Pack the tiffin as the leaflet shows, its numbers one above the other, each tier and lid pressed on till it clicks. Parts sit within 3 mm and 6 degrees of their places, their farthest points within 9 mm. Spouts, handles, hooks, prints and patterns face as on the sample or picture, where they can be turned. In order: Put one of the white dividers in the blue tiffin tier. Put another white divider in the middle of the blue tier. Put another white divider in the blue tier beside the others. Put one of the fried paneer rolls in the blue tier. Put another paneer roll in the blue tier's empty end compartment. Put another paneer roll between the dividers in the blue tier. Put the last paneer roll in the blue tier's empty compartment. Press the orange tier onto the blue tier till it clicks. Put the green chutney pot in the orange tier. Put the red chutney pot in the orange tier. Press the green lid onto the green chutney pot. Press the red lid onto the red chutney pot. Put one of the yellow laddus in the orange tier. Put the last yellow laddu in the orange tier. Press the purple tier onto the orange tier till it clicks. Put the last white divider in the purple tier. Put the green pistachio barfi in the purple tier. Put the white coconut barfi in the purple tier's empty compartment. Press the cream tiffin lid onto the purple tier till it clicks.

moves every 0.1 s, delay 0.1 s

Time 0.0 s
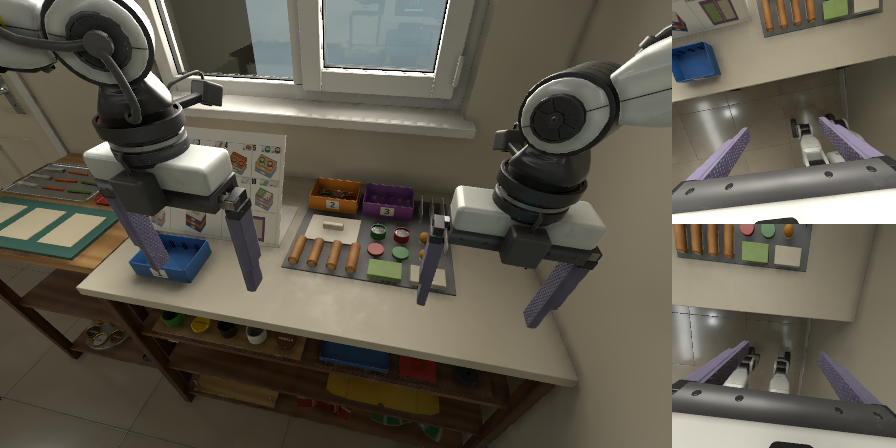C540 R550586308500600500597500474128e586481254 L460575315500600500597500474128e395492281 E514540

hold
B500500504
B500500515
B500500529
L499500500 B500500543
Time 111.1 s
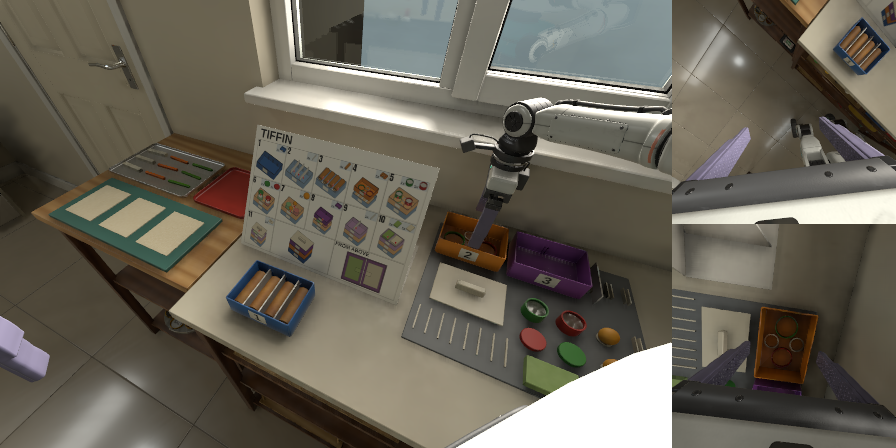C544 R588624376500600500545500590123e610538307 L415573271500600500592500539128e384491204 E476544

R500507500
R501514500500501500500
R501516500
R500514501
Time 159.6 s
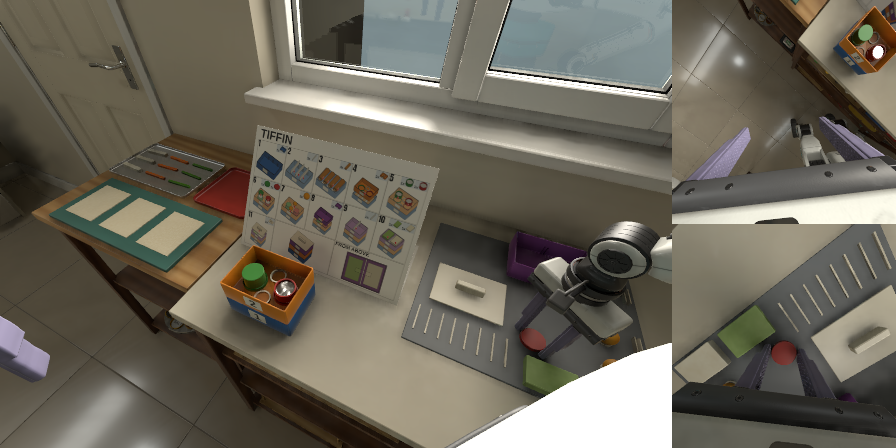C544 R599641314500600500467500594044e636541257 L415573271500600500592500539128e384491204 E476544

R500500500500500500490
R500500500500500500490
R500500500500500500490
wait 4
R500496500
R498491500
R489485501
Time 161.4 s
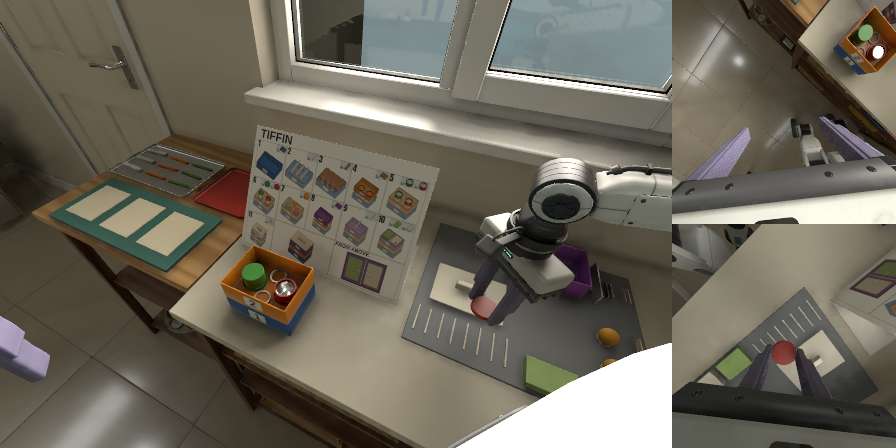C544 R565618321500600500475500597043e628536284 L415573271500600500592500539128e384491204 E476544

R448489508500503501500e467485548
R448491508500503500500e463482547
R448492509500503500500e459483543
R447492509500503501500e457486537
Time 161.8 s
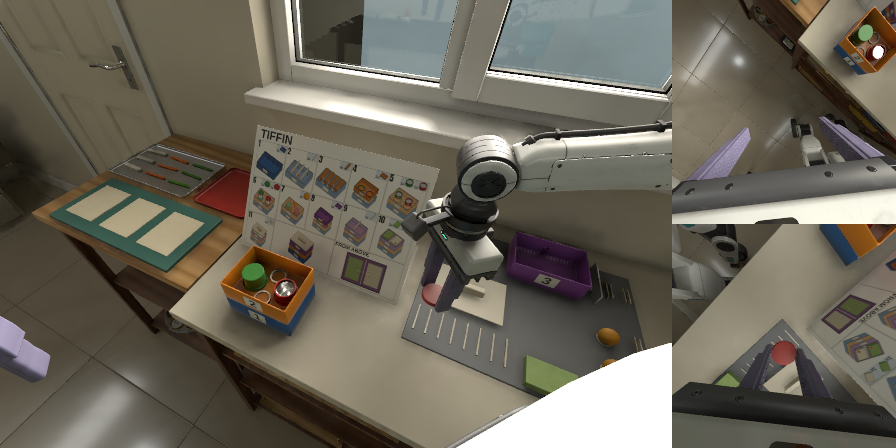C544 R544614324501600500479500598043e616531300 L415573271500600500592500539128e384491204 E476544

R448492508500503501500
R448492508500503501500
R448493508500503501500
R448495509501503501500
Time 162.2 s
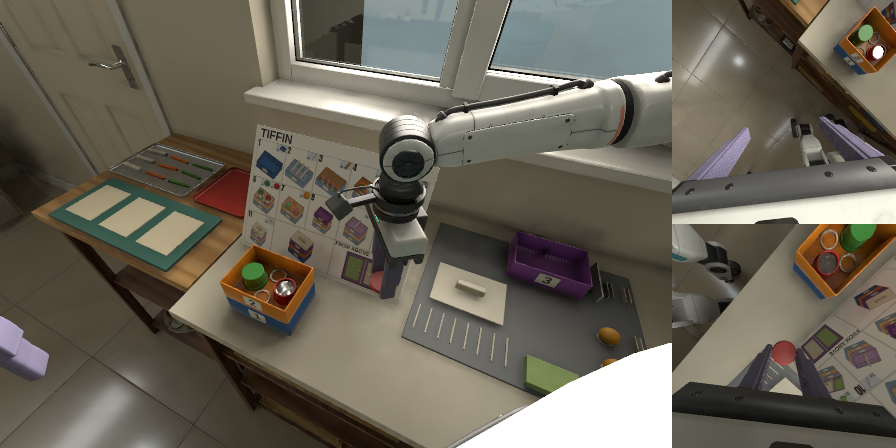C544 R521610328501600500483501599043e595525316 L415573271500600500592500539128e385491204 E476544

R447496509501503501500e448496516
R447499509500503500500e448496512
R448502509500503501500
R449505508501503501500
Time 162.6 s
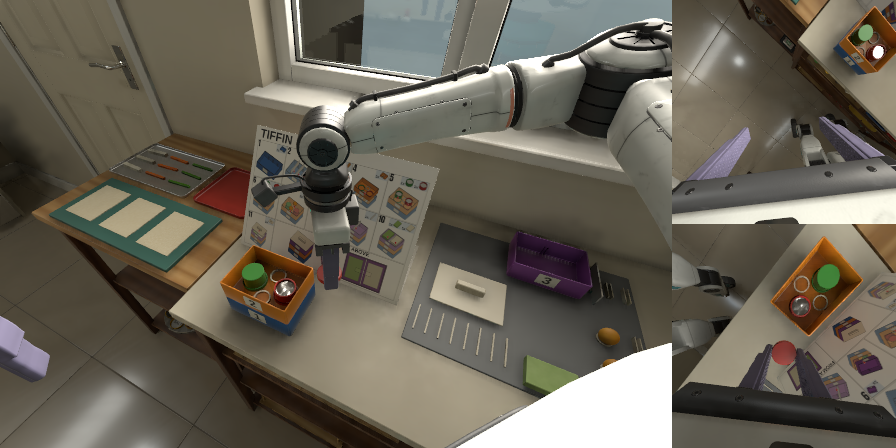C544 R494610333501600499489501599043e567524325 L415573271500600500592500539128e385491204 E476544

R453507508501503501500
R466512506
R481516504501501501500
R493512503
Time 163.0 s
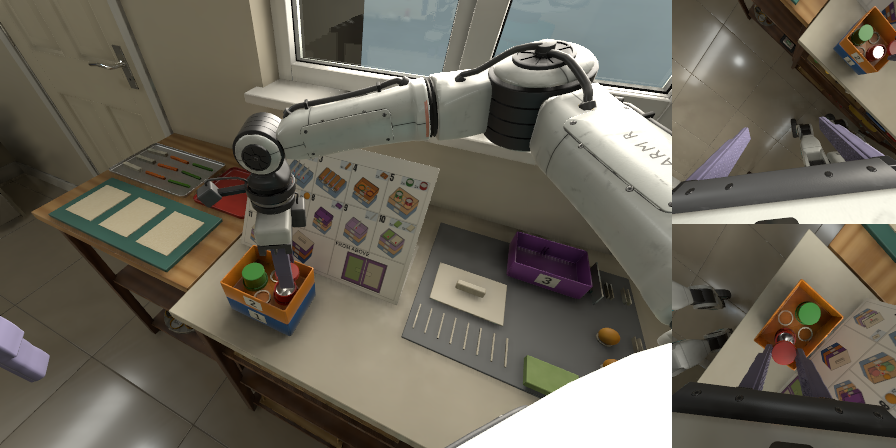C544 R479614335500600500492500600043e553527325 L415573271500600500592500539128e385491204 E476544

hold
hold
hold
R499505499
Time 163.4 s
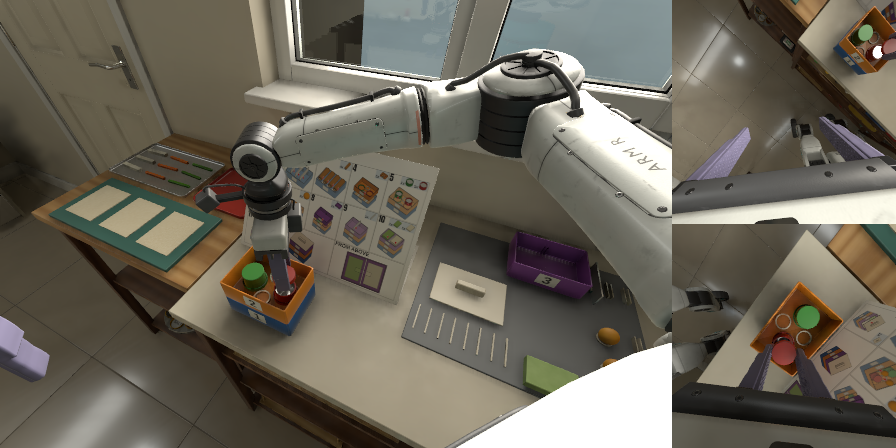C544 R478616336500600500492500600043e551529325 L415573271500600500592500539128e384491204 E476544

R499512498499501499500e496502499
R499515499
R499514500500500500500
R500512500
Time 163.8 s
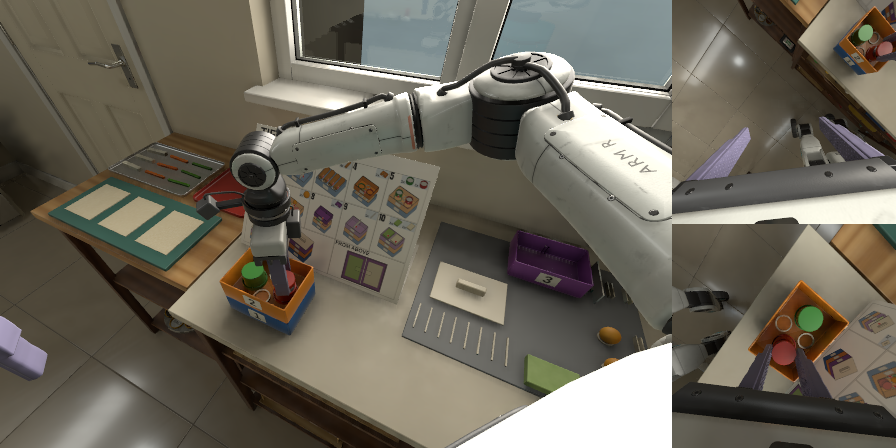C544 R478620335501600500493500600043e549530325 L415572271500600500592500539128e385491204 E476544

R500508500
R501506500
R501508500
R501511499
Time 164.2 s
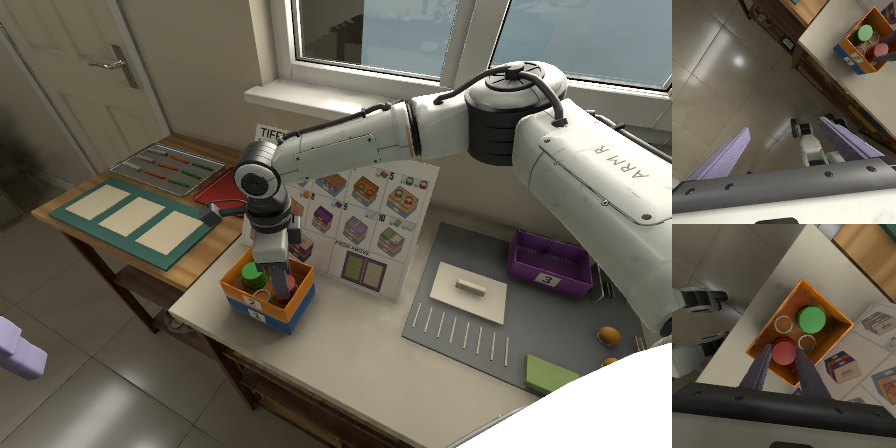C544 R478623336500600500493500600043e548532325 L415572271500600500592500539128e384491204 E476544

R501514499
R501517499
R501518500
R501519500
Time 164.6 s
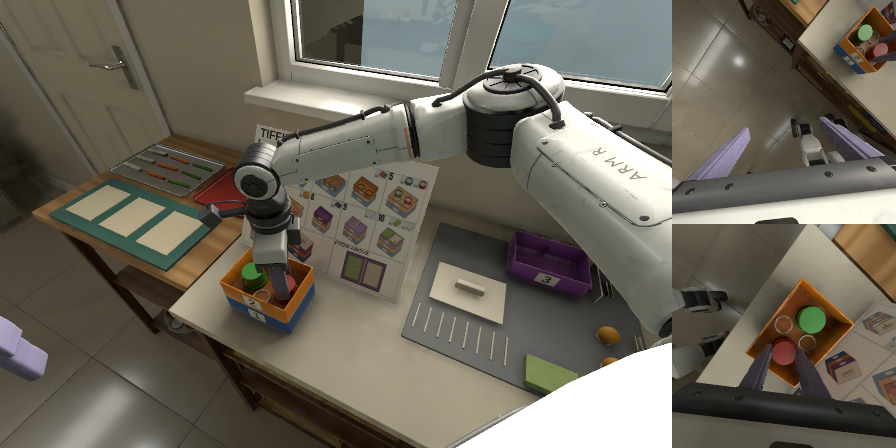C544 R477623336500600500493500600043e548533326 L415572271500600500592500539128e384491205 E476544

R501518500
R501514500
R501509500
R501505500
R501501500
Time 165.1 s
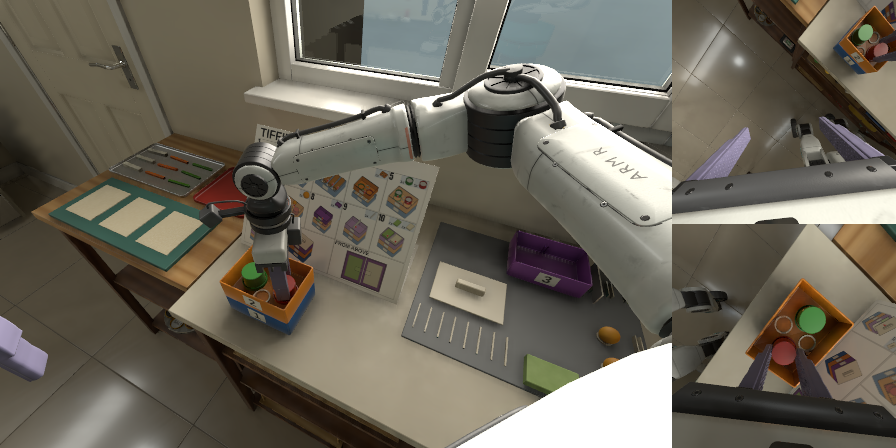C544 R478623335500600500493500600043e548532325 L415572271500600500592500539128e384491204 E476544

R501498501
R501496500
R500496500
hold
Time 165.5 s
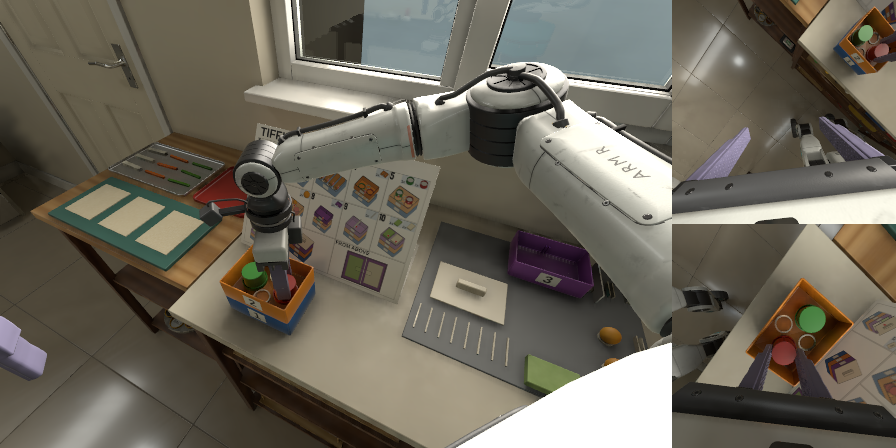C544 R478622335500600500493500600043e549532325 L415572271500600500592500539128e385491204 E476544

hold
hold
R500502500
R500505500
R500505500
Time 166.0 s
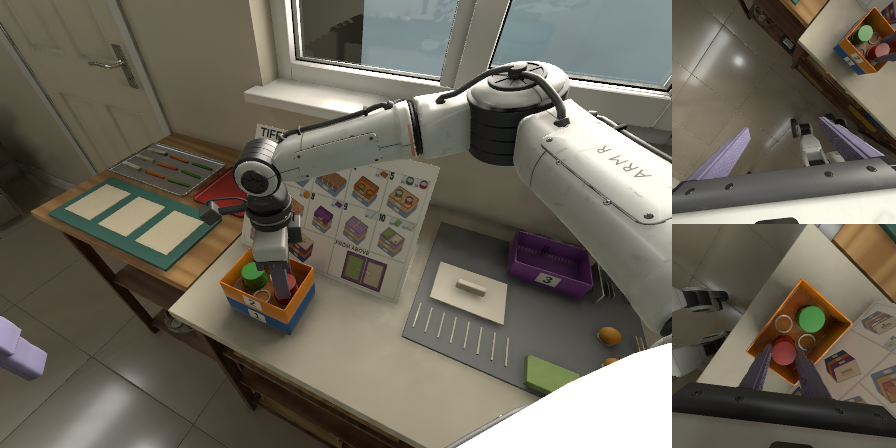C544 R478622335500600500493500600043e549532325 L415572271500600500592500539128e385491204 E476544

R500503500500500500510
R500503500500500500509
hold
hold
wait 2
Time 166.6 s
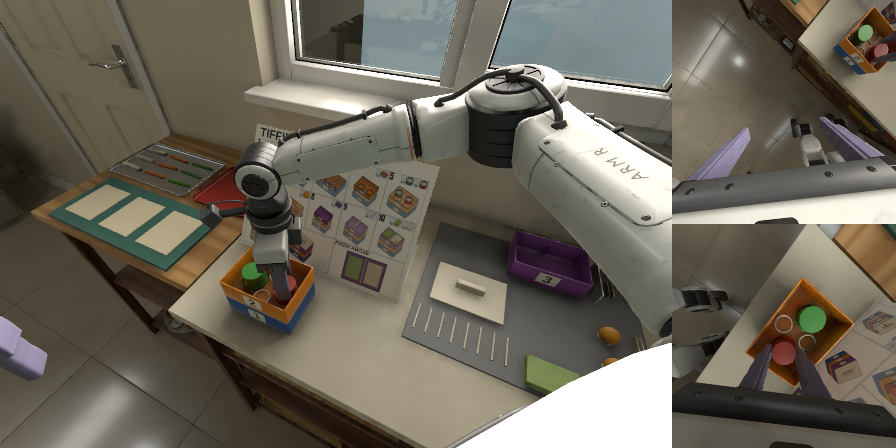C544 R478623335500600500493500600043e549533325 L415572271500600500592500539128e384491204 E476544

hold
hold
R500500500
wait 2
R502489502
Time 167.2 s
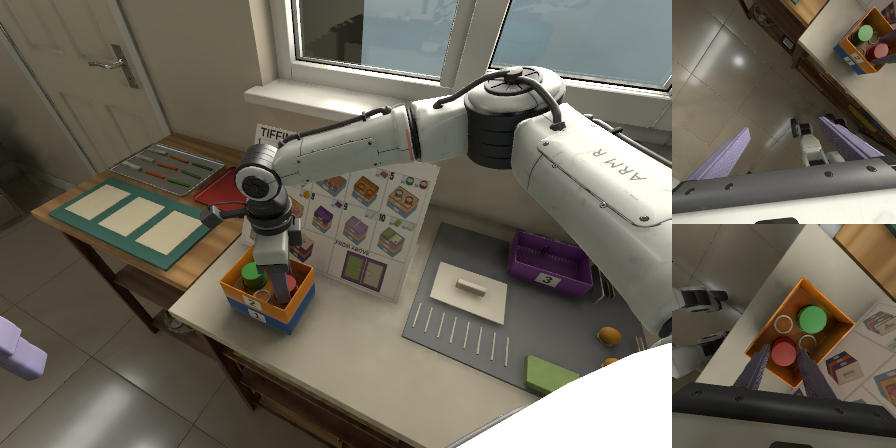C544 R478624335500600500493500600052e549533325 L415572271500600500592500539128e385491204 E476544

R506478505e508484500
R517473514500499500500 Le500497501
R530475520500498500489
R542483516500497500500
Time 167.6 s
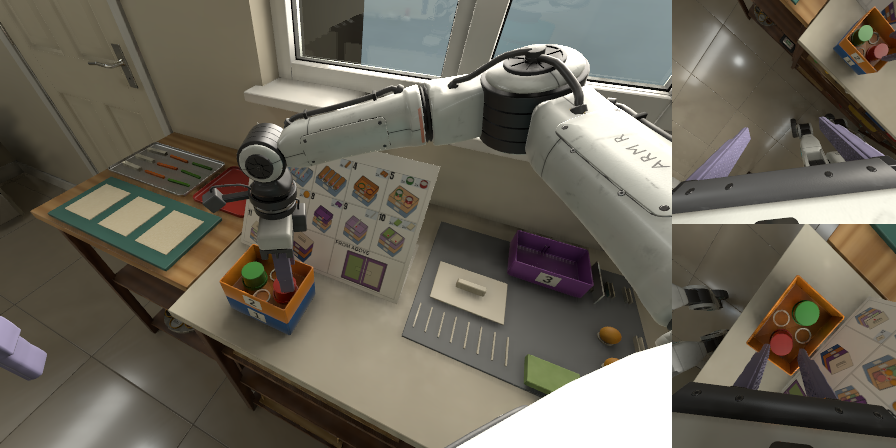C544 R482616338500600500492500600052e553528325 L415572271500600500592500539128e385491204 E476544

R549492507499497500500
R551496501500498500500
R552499496500498499500
R553501494500498499500
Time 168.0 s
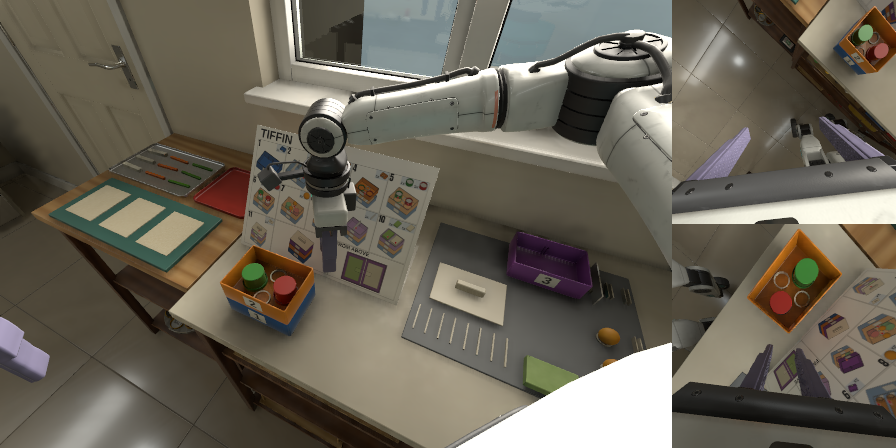C544 R502611342499600500488500599041e573526324 L415573271500600500592500539128e385491204 E476544

R552501494500497499500
R552502494e544499481
R552502494499498500500
R552501494499497500500
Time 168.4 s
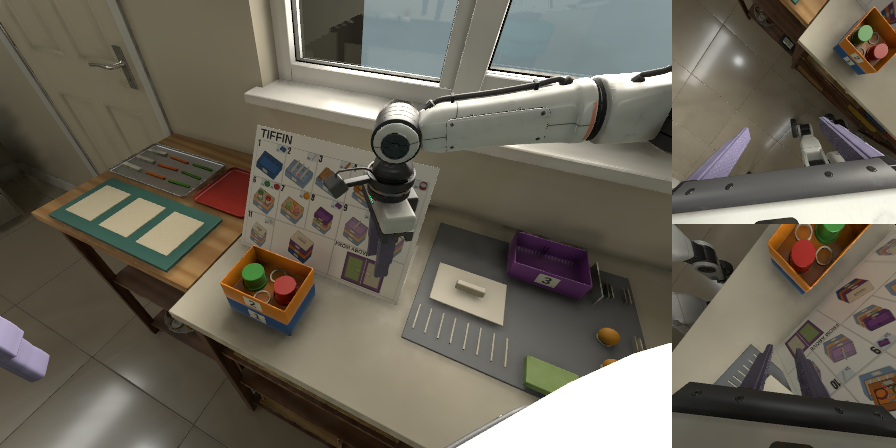C544 R529612339500600500485500599041e601526313 L415573271500600500592500539128e385491204 E476544

R552501494
R552501494500498499500
R552501494500497499500
R552501494
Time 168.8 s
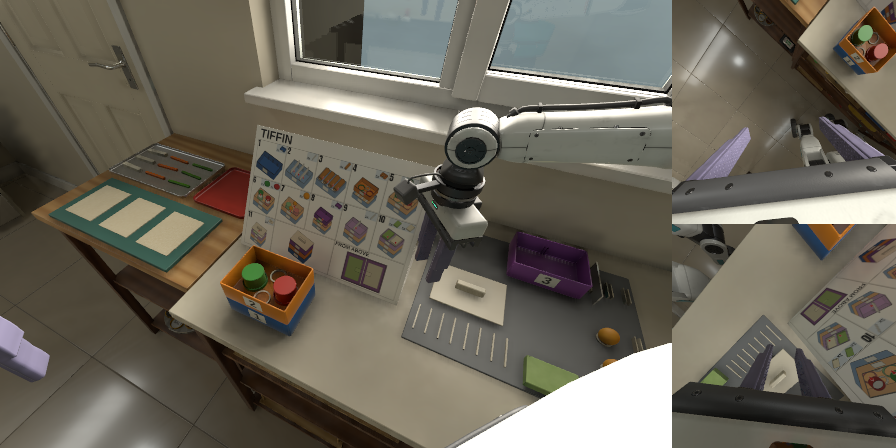C544 R552612336499600500480500598041e619531298 L415573271500600500592500539128e385491204 E476544

R552501494500498499500
R552502494500498499500
R552502495500498499500
R553501494500497499500
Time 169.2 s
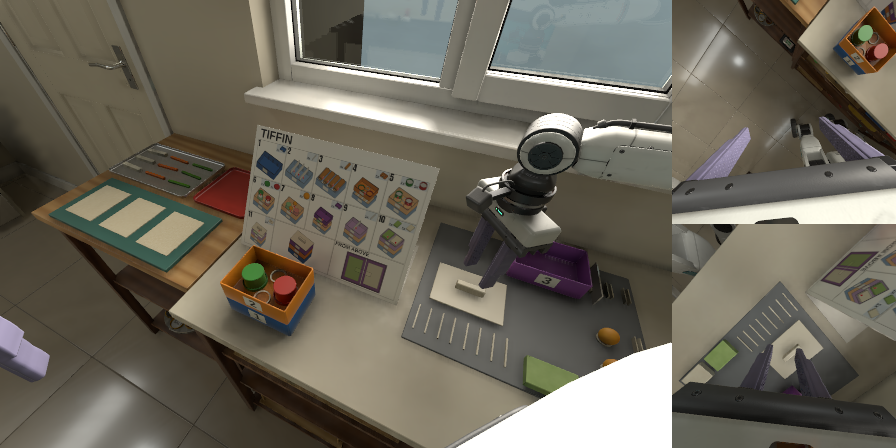C544 R575613333500600500477500597041e630537279 L415573271500600500592500539128e384491204 E476544

R552501494e513515461
R552503492499498499500
R551506491499497500500
R550508489500497499500
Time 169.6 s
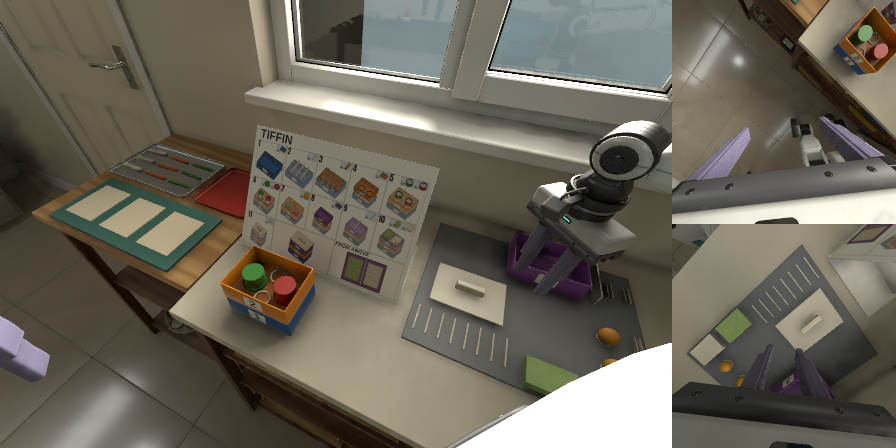C544 R599614329500600500474500596041e635543262 L415573271500600500592500539128e384491204 E476544

R549510486501498499500e503509468
R548513483500498499500e502508468
R547515482500498499500e500508472
R545516482500498500500
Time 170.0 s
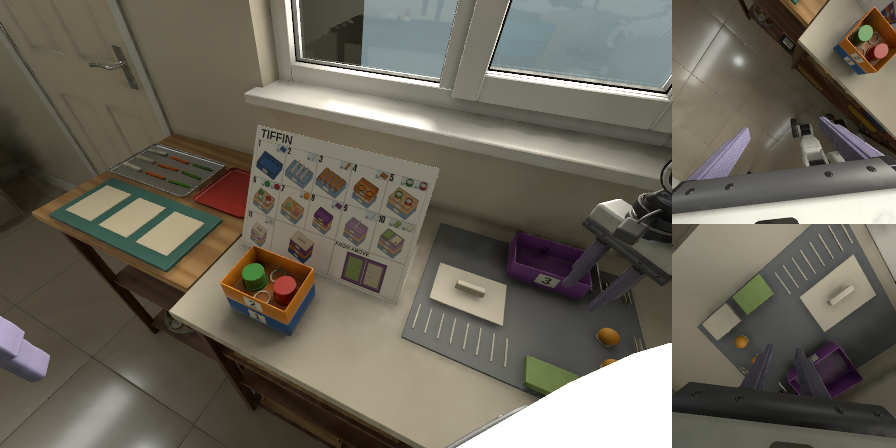C544 R618618323500600500471500596041e636545251 L415573271500600500592500539128e385491204 E476544

R541517482500498500500
R529519487500498499500
R516519493
R506512498
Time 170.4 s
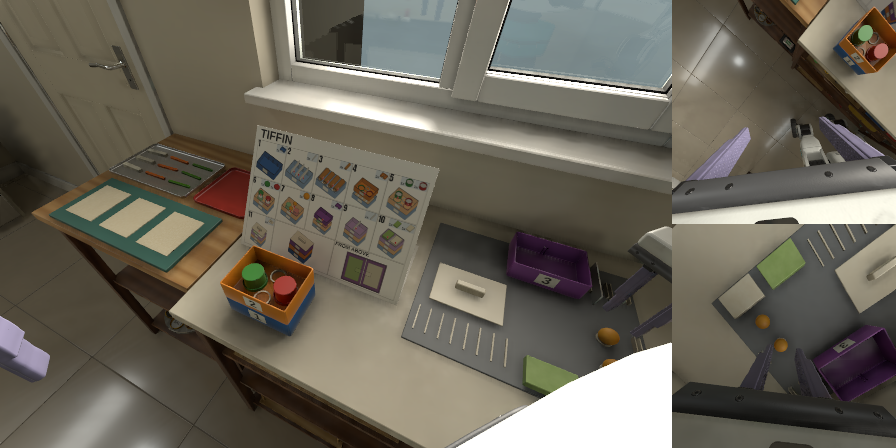C544 R636627315500600500467500595041e635547241 L415573271500600500592500539128e384491204 E476544

hold
R500500500
hold
R500501500
R500506500
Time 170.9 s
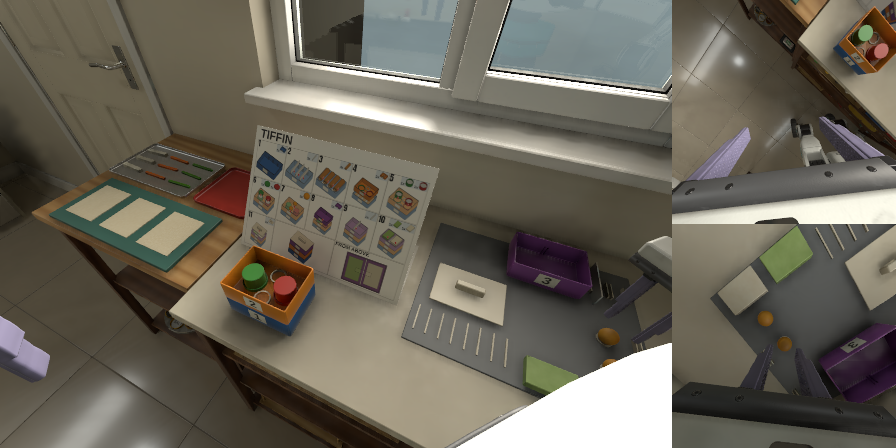C544 R637629315500600500467500595041e636547241 L415573271500600500592500539128e385491204 E476544

R500513501e499506500
R500515501e499506501
R500514500
R500513500
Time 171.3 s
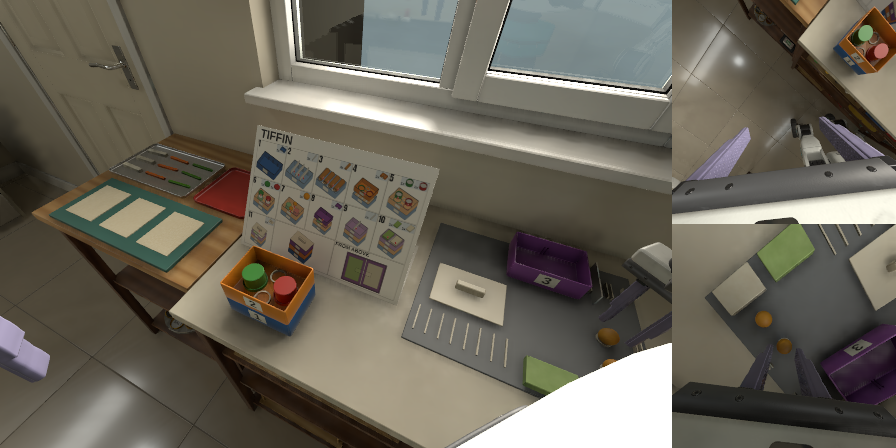C544 R637634315500600500467500595041e635549242 L415573271500600500592500539128e384491204 E476544

R500512501501500500500
R500510500
R500508499
R500504500
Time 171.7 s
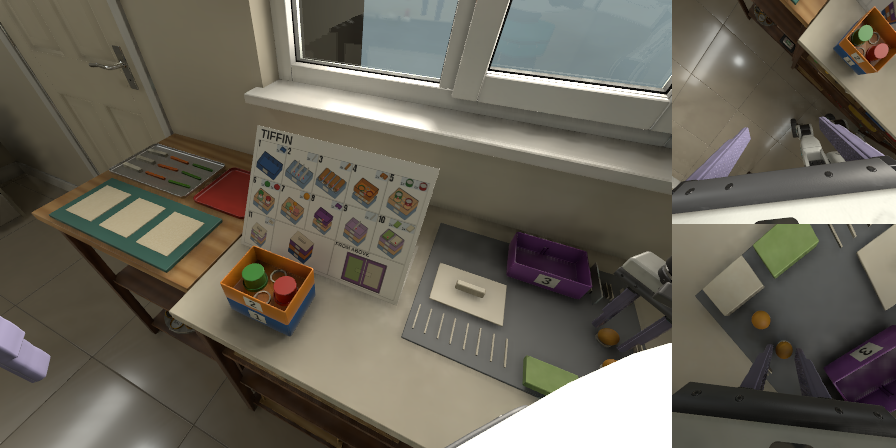C544 R637640315500600500467500595041e635549243 L415573271500600500592500539128e384491204 E476544

hold
hold
R500500500500500500497
R500500500500500500496
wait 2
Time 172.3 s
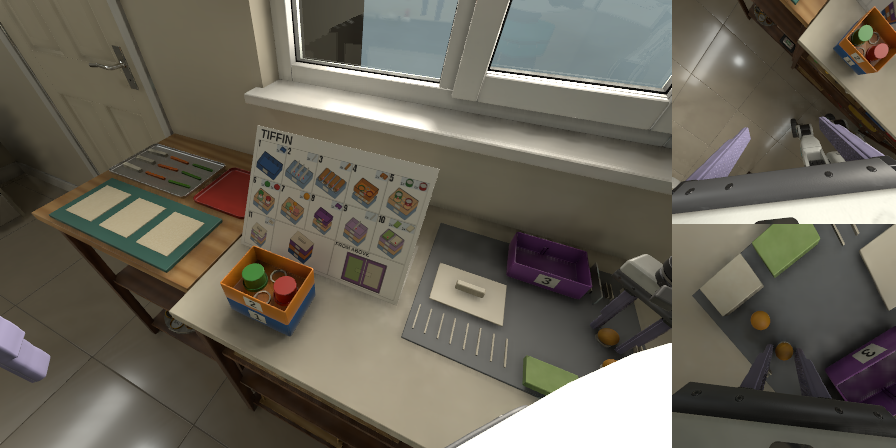C544 R637641315500600501467500595040e635549244 L415573271500600500592500539128e385491204 E476544

R500500500500500500497
hold
R500500500500500500497
hold
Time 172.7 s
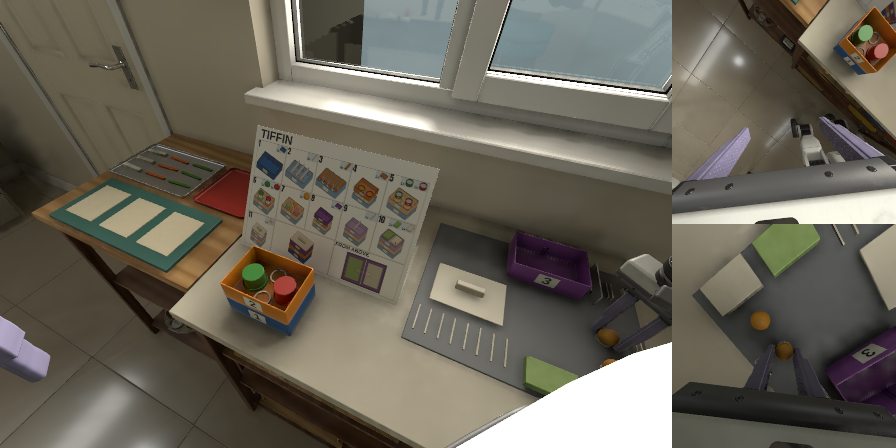C544 R637641315500600501467500595032e635549244 L415573271500600500592500539128e385491204 E476544

R500500500500500500497
hold
hold
R500496500
R498492500
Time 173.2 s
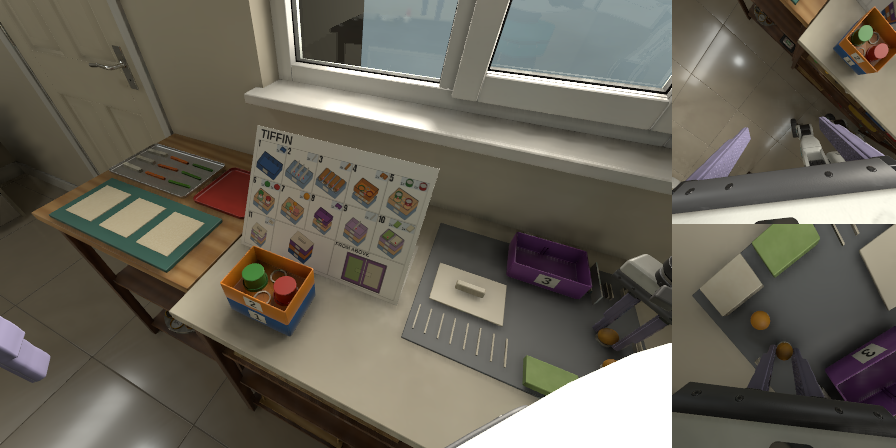C544 R637640315500600501467500595030e635549243 L415573271500600500592500539128e384491204 E476544

R488490502500498500500
R476488505500496500500
R464487507499495500500e501498508
R455487508499494500500e501499512
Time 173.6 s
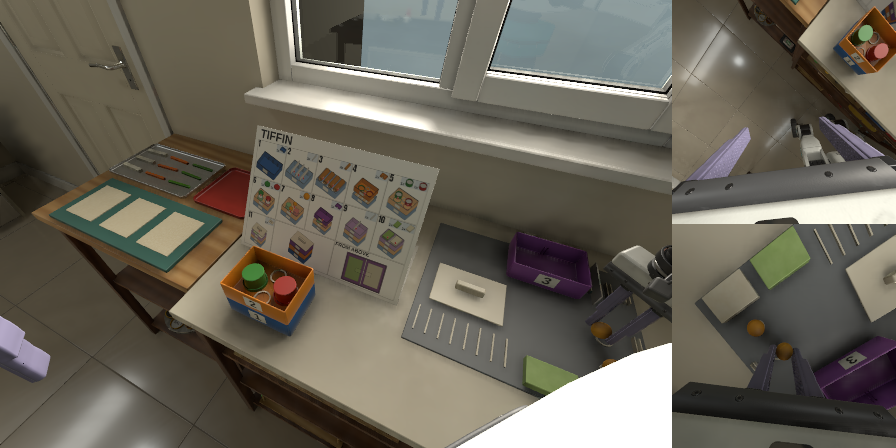C544 R629635317500600500464500593030e636548244 L415573271500600500592500539128e384491204 E476544

R451487509500494500500e500499518
R451487509500493501500
R451488509500493501500
R451488508500493500500
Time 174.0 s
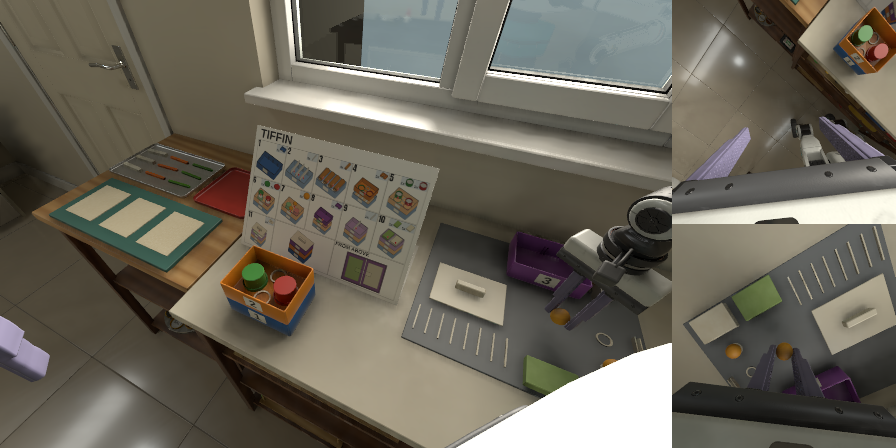C544 R608629321500600500454500589030e636547251 L415573271500600500592500539128e385491204 E476544

R451488508500493500500
R451489509500493501500
R451489509499493501500
R450489509499494501500
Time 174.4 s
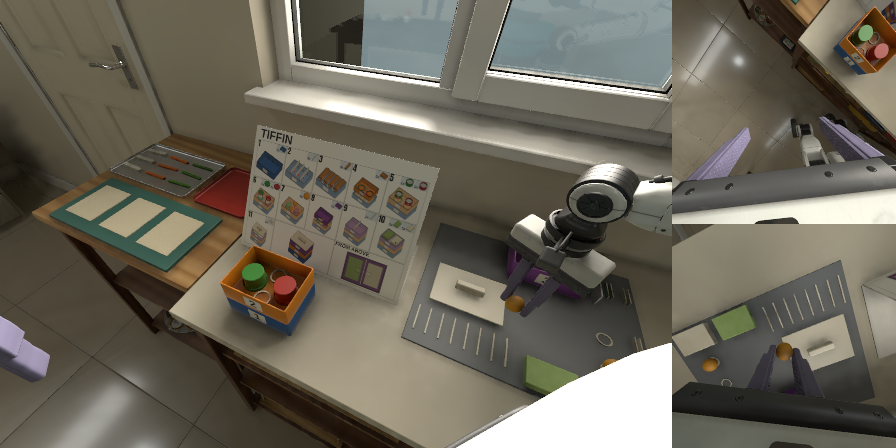C544 R586624325501600500445500584030e634542267 L415573271500600500592500539128e385491204 E476544

R450489509500494501500
R451490509500493501500
R451490509500493501500
R451489509500493500500
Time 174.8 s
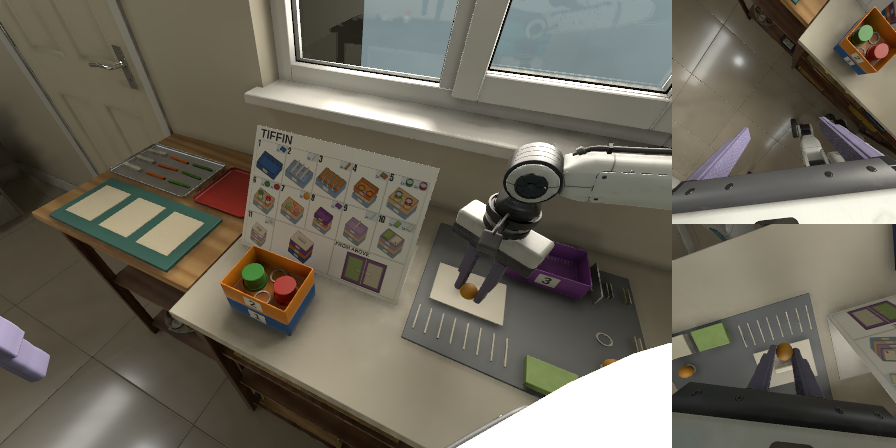C544 R561619330500600500436500577030e623533292 L415573271500600500592500539128e385491204 E476544

R450489509500493500500
R450489510500493501500e463486536
R451490509500493501500e463485531
R451489509501493501500
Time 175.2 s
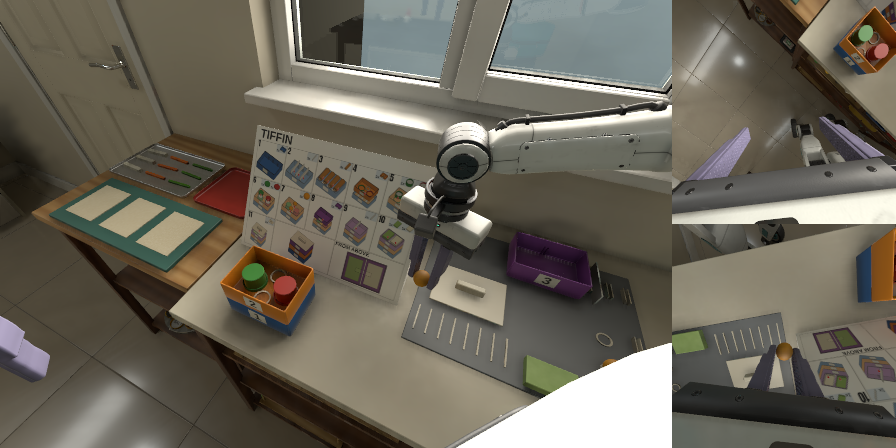C544 R539614334501600500428501569030e606527309 L415573271500600500592500539128e385491204 E476544

R451489509501493501500
R451490509500494501500
R451491510500494500500
R450493509500493500500e453494516
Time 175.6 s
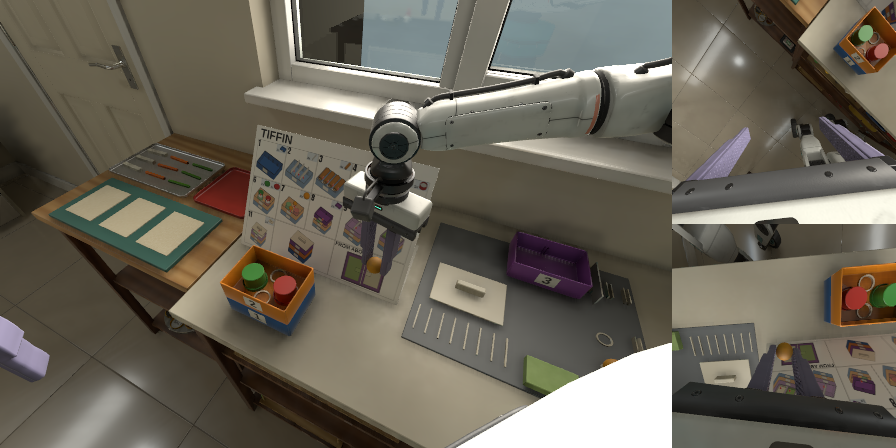C544 R517610339501600500421501562030e586524320 L415573271500600500592500539128e385491204 E476544

R450495509500493501500e454495512
R450497510501493501500e454499509
R450501509501493501500e451504507
R450504509500493500500e451506503
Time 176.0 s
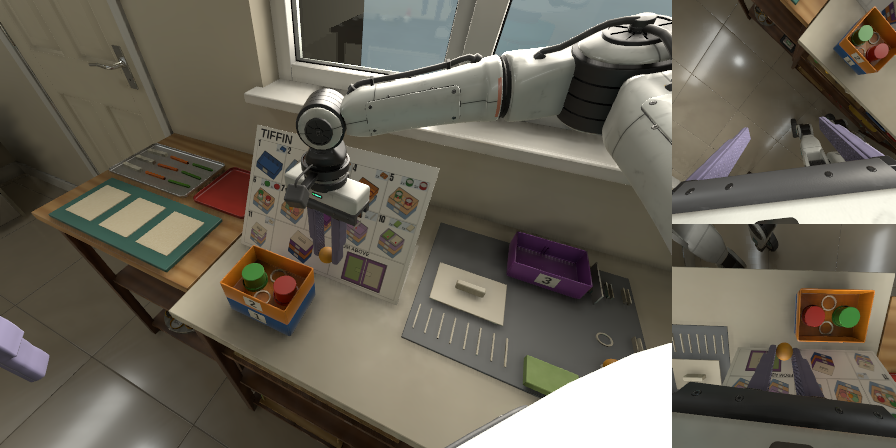C544 R494609343501600500415501552030e564523325 L415573271500600500592500539128e385491204 E476544

R451505510500493500500
R455507509501494501500
R468512506501496501500
R483515504501498501500
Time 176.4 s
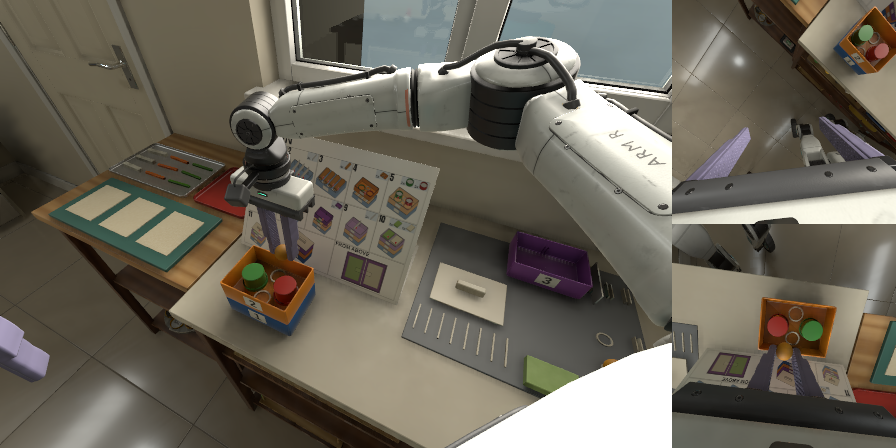C544 R475612346501600499410501545030e544528324 L415573271500600500592500539128e385491204 E476544

R494510503
R499504502
hold
hold
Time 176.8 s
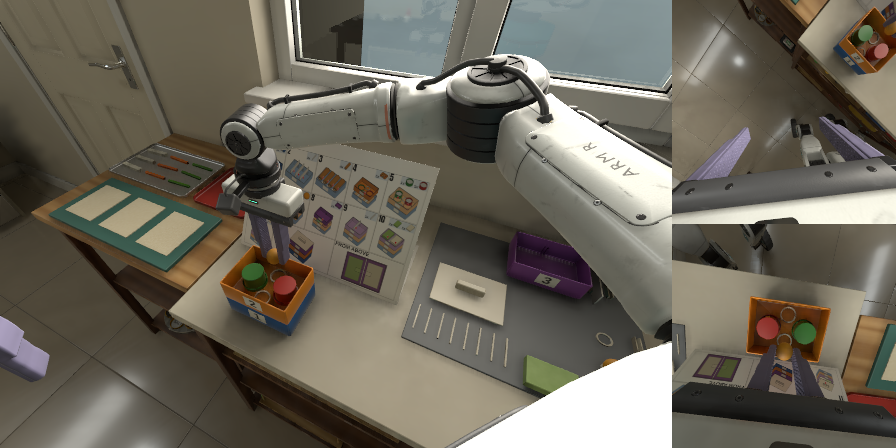C544 R473615347500600500410500544030e542530324 L415573271500600500592500539128e385491204 E476544

R500506500
R500513499
R500517499
R500519500
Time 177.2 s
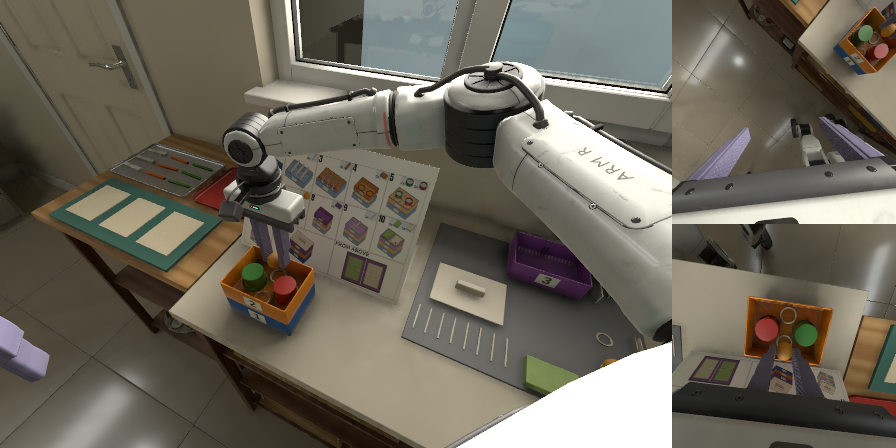C544 R473619347500600500410500544030e542532324 L415573271500600500592500539128e385491204 E476544

R500519500e496508500
R500518500e497507499
R500513500e496506500
R500509500500500500505
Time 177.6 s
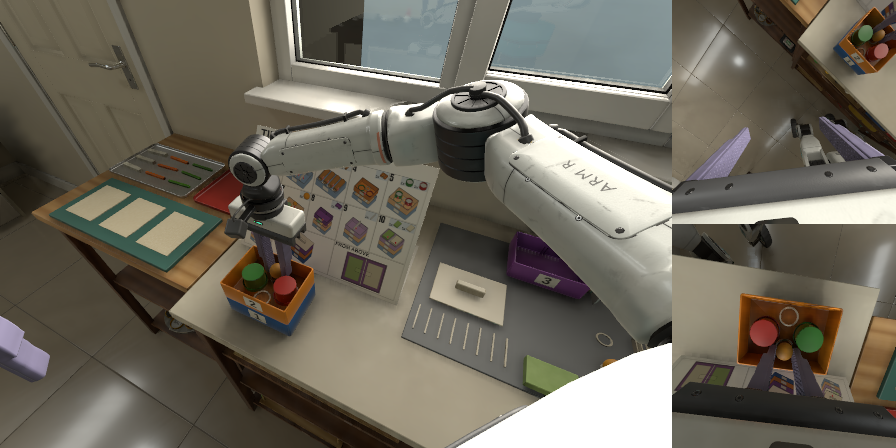C544 R473627347500600500410500544030e541536324 L415573271500600500592500539128e385491204 E476544

hold
hold
hold
hold
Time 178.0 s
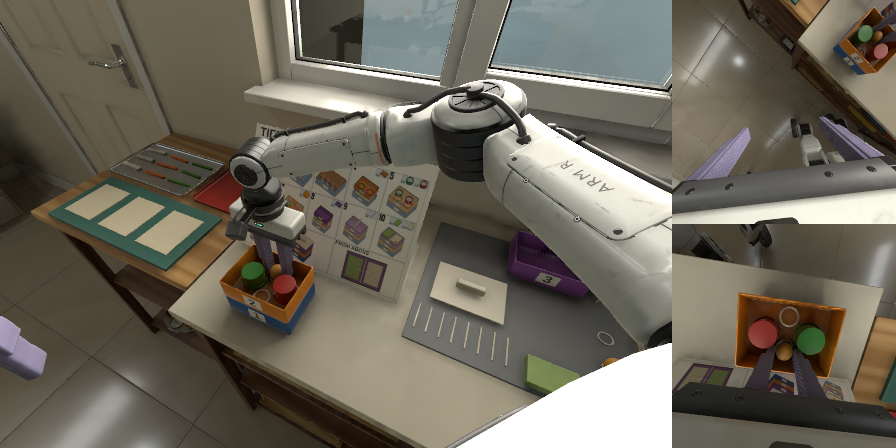C544 R473627347500600500410500544035e540536323 L415572271500600500592500539128e385491204 E476544

hold
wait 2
R500491500
R502479500
R508469498
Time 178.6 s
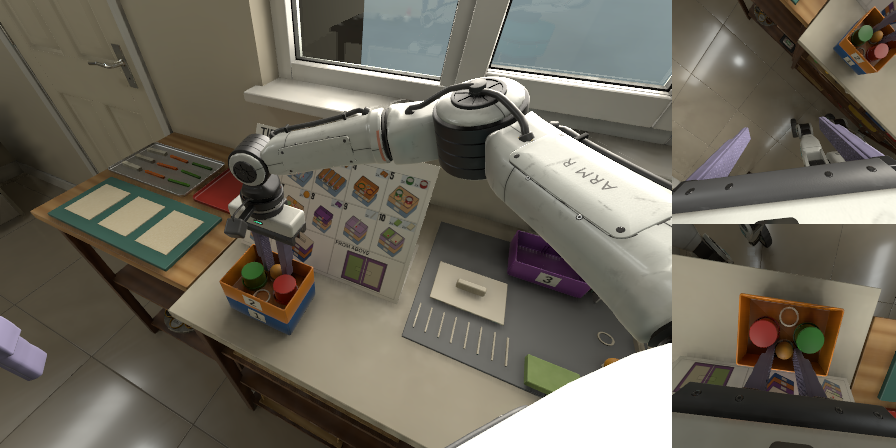C544 R473623347500600500410500544035e542533324 L415572271500600500592500539128e385491204 E476544

R517466495
R532472490e536476504
R544483487500500500506
R550492485
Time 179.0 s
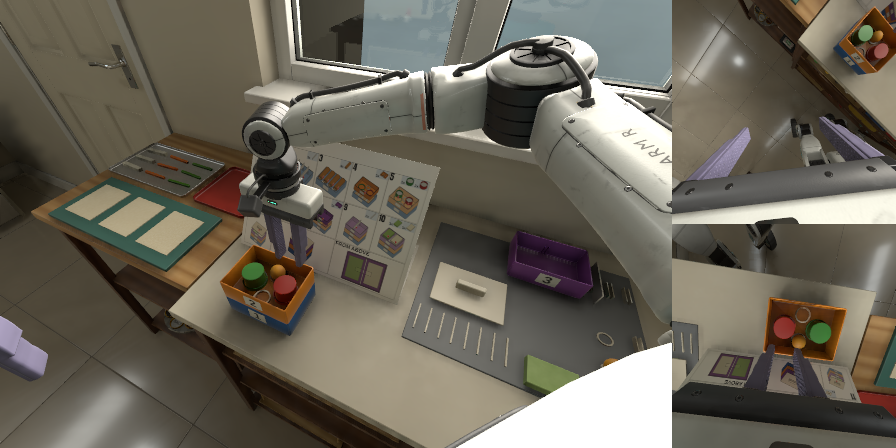C544 R486612343499600501410499544035e558525325 L415573271500600500592500539128e385491204 E476544

R552498484
R552501484
R553502484
R553502485e550498485
